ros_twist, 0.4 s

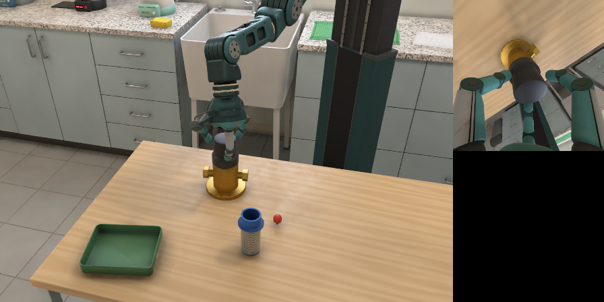R 606 184 1009, -13 -25 -96, -42 -86 28, 68, tips 0 -42 153, 37 21 153, -36 21 153. Base. Camera 1135 948 1603, -48 -68 -55, -81 58 -1

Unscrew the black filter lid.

twist: {linear: {x: 0.000, y: 0.000, z: -0.017}, angular: {x: 0.00, y: 0.00, z: 0.00}}
gripper: {position: 0.068}
thumb: {thumb_x: 0.000, thumb_y: 0.000, thumb_z: 0.000}
index: {index_x: 0.000, index_y: 0.000, index_z: 0.000}
middle: {middle_x: 0.000, middle_y: 0.000, middle_z: 0.000}
cmd_vel: {linear: {x: 0.000, y: 0.000}, angular: {z: 0.000}}
